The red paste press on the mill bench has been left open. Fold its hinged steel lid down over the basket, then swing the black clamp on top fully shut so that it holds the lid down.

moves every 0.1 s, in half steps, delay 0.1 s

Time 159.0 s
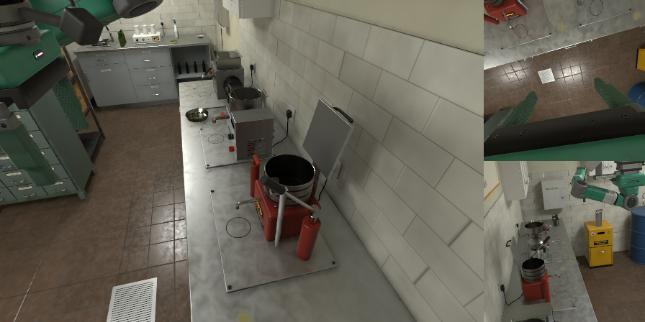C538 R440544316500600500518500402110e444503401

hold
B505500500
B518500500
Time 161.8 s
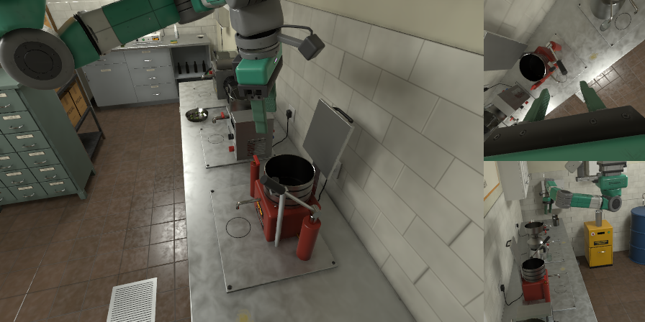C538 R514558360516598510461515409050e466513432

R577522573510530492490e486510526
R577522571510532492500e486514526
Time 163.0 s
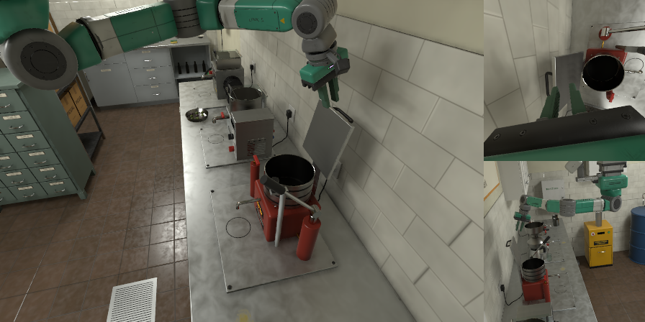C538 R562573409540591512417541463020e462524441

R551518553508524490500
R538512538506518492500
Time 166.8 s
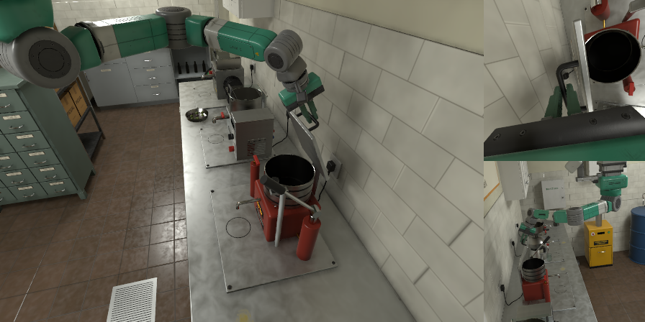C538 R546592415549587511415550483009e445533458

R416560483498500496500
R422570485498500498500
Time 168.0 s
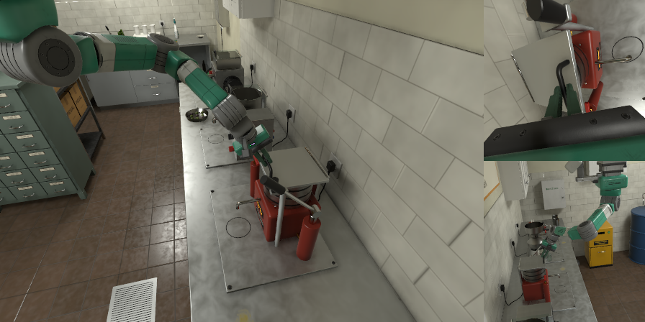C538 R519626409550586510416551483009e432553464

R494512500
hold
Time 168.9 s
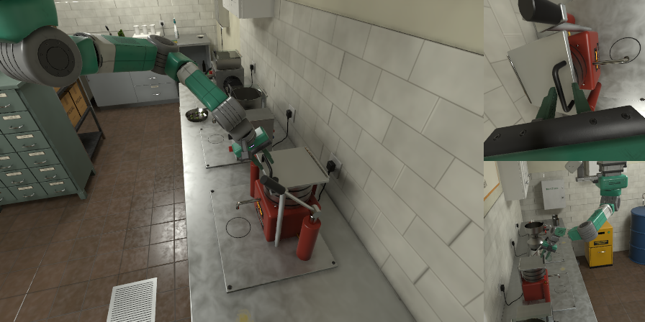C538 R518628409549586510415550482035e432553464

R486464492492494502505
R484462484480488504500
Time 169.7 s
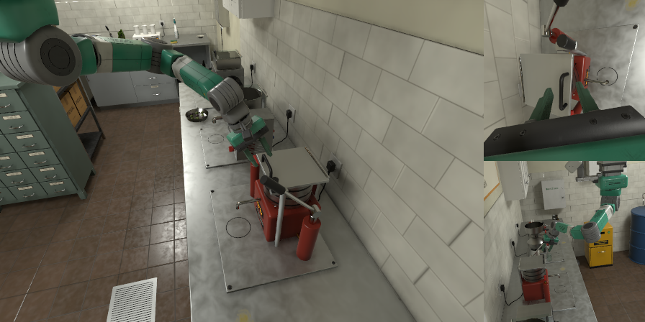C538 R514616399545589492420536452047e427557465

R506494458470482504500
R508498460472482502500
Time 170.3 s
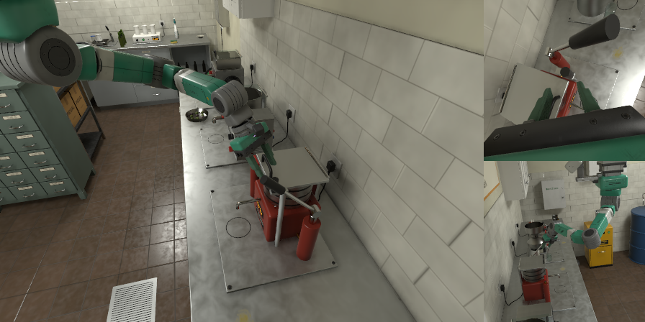C538 R517616386545585472431513429048e427570460

R518530472476484502497
R520534478486492502500e506528480
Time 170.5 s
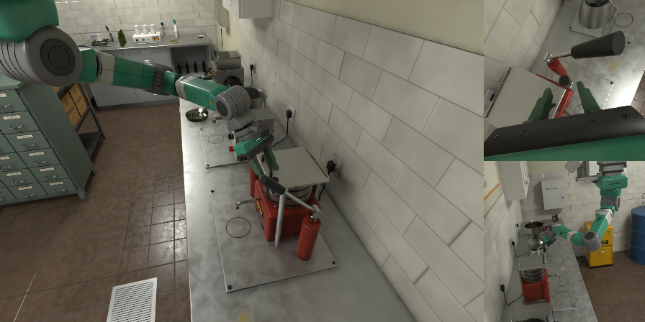C538 R519619382546582466436504423048e426575457

R520532484494496500500e512514484
R514522490
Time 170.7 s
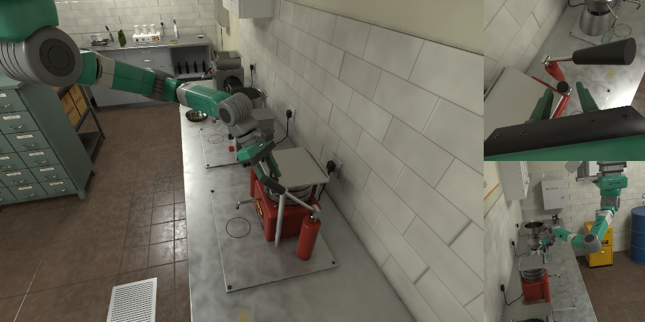C538 R521623380546581464438500422045e427577455

R506512494
R502504498
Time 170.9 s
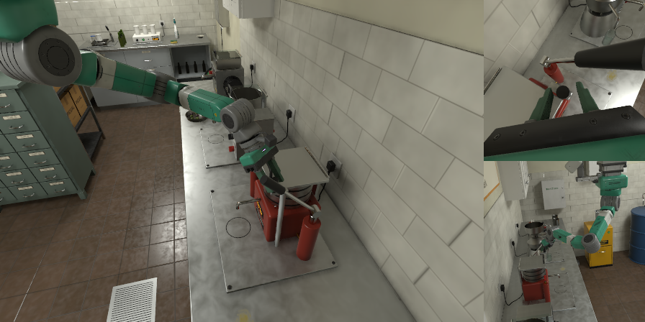C538 R522625379546581464439500421045e428578455

hold
R500500502500500500475
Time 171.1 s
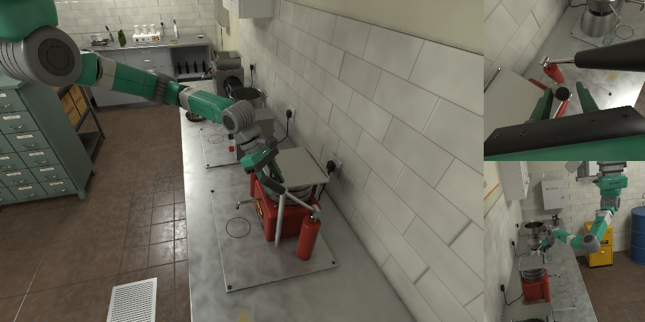C538 R522625379546581464439500421045e428578455

R500500500
hold
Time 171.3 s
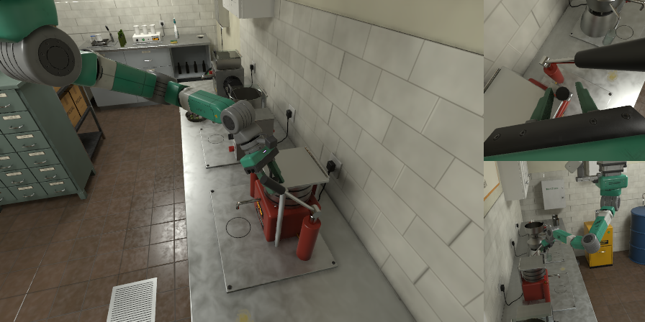C538 R522625379546581464439500421022e428578455

R500500498500500500496
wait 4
R498500504500504500500
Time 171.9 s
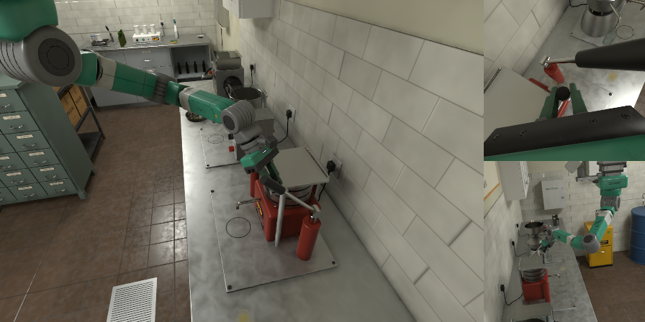C538 R522625379547581464439500421022e428578455

R498498510500506500500
R500498520500506500500
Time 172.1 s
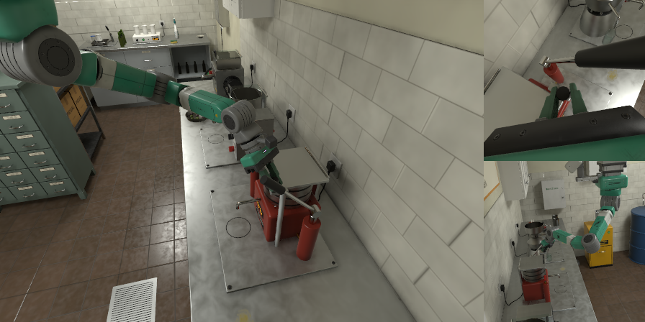C538 R522625379546581463437500423022e428577455

R504498528500506500500
R510500532500506500508
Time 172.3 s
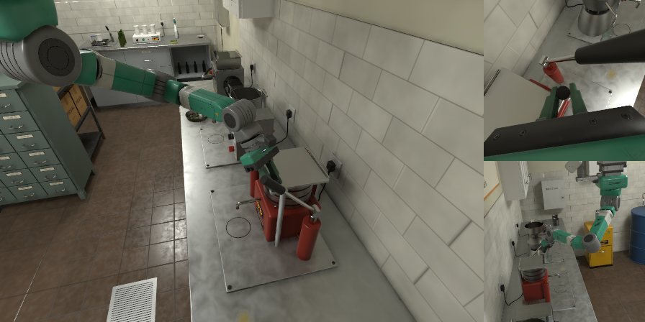C538 R522625381544581461434500425022e427576456

R518500534502506500506
R524498530502506502500
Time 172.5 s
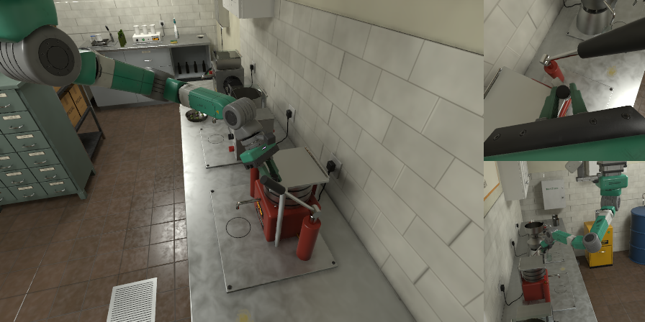C538 R522625384543581459431500427022e426575457

R530498526500504500500
R530498516500504500500
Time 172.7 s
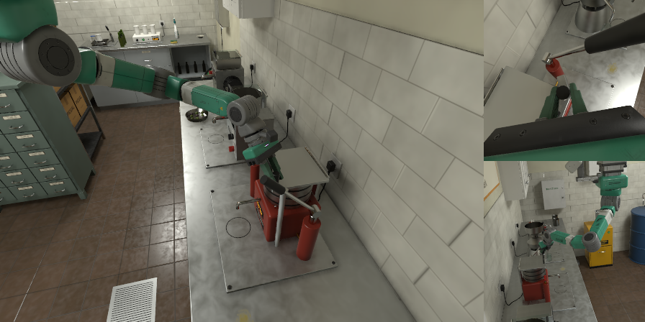C538 R525625387542581458429500429022e428574457

R526498510500504500500
R522498506500502500500
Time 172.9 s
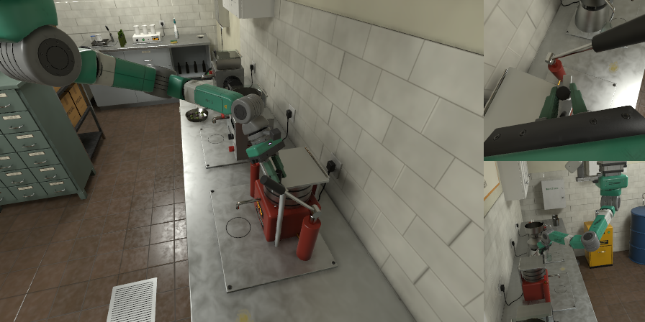C538 R527625388540581458428500431022e429573457

R516498502500502500500
hold
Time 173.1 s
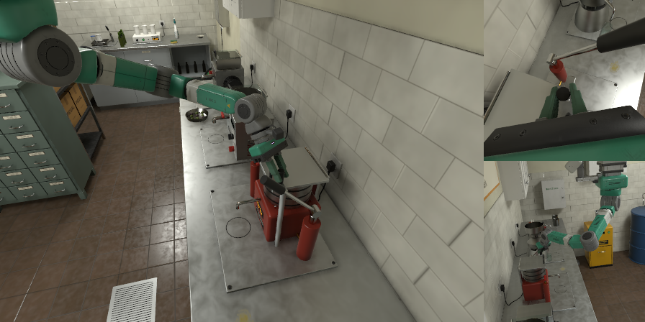C538 R528625388540581457427500432021e430573457

hold
hold
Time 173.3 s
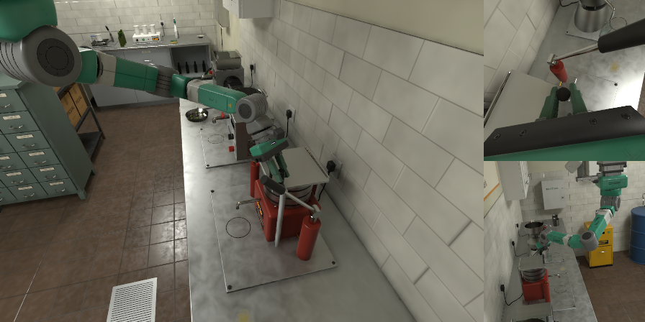C538 R528625388540581457427500432022e431573456

R506498502500498500528
hold
hold
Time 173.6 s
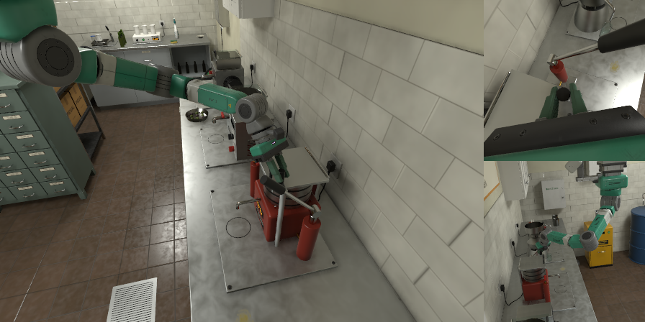C538 R529625388540581457427500432036e431572456

R500502500
R494492504500498498510
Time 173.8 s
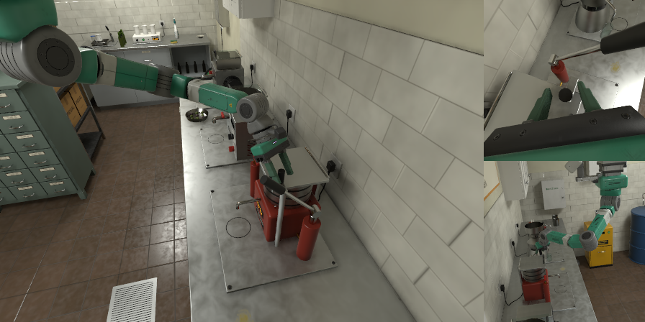C538 R529625388540581457427500432050e431572456

R484476510498494498500e478492516
R476458522496490496520e464488526
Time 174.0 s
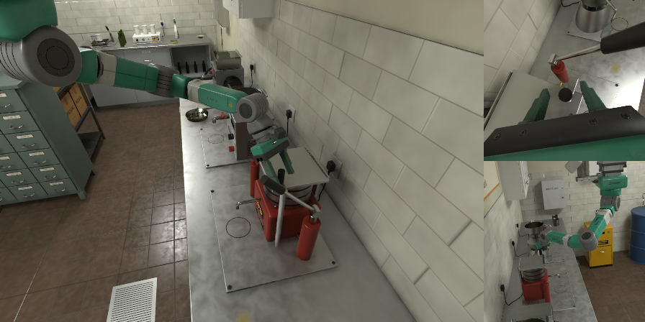C538 R528624388541581457428500431060e429572458

R472440530494490494500e452486530
R468430534494488494521e448484531
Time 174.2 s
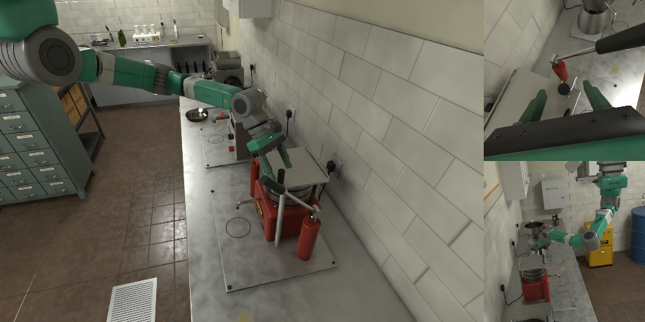C538 R525618391544579458431501428080e423570461

R468426536494488494500
R470434532494490494510
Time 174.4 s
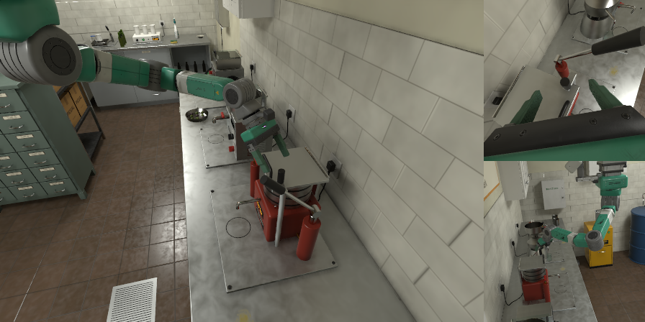C538 R522610395548577459434501425100e417568465

R478450524496492496500
R486468516496496498500
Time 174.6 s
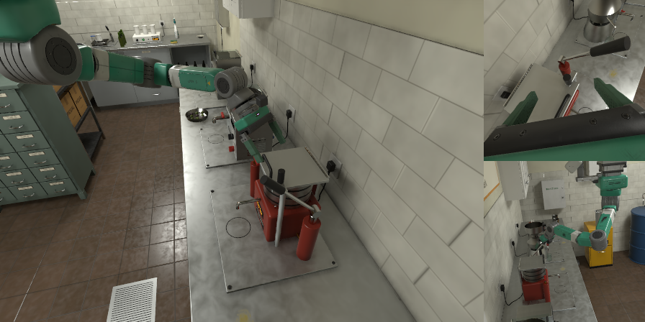C538 R519603398552575459437500422110e413567466

hold
R500498500500500500500
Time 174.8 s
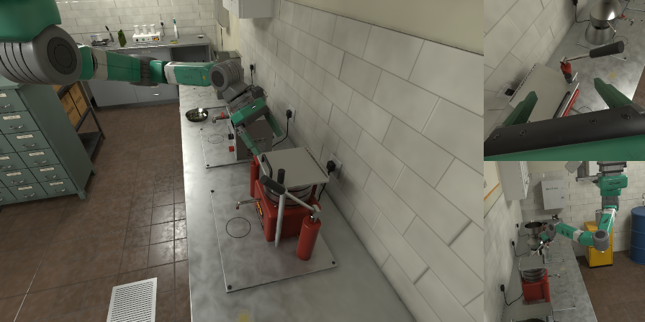C538 R517600400553574459438500421110e412567467

hold
hold
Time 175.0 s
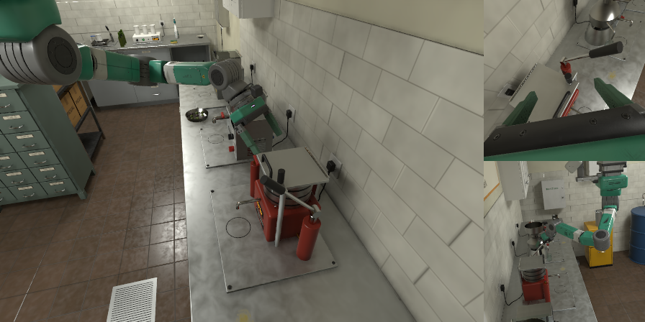C538 R518600400553574459438500421110e412567467

hold
hold
